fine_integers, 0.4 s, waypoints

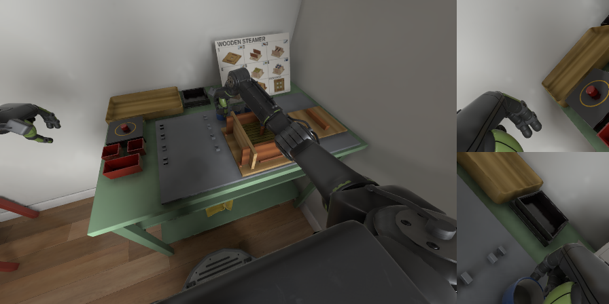R 704 -199 55, 0 0 -100, 97 26 0, 30, tips 15 15 124, 15 77 126, 6 43 73, -10 40 65, -21 39 58. L 592 359 193, 32 8 -94, -93 19 -31, 32, tips 15 -23 125, 24 -71 125, 6 -70 125, -10 -40 66, -22 -39 60. Base. Head -19 51. Camera 96 -24 520, 60 -21 -77, -33 -94 0
70353,-19893,5541,19079,24901,34,2984,1507,1529,12446,1512,7711,12565,603,4315,7251,-1007,4018,6469,-2106,3902,5823,59186,35931,19339,-18130,21663,-2094,3191,1458,-2344,12468,2365,-7053,12545,580,-7017,12471,-999,-4024,6571,-2155,-3869,5986,0,0,0,-3345,8823

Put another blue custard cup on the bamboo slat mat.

70257,-19992,8336,19082,24900,31,1407,1663,3896,11985,1753,5415,12051,603,4342,6780,-994,4051,6027,-2055,3998,5395,59173,35933,19343,-18128,21660,-2092,3235,1463,-2347,12472,2360,-7103,12506,582,-7080,12479,-1004,-4031,6529,-2108,-3917,5949,13,-19,2,-3329,8822
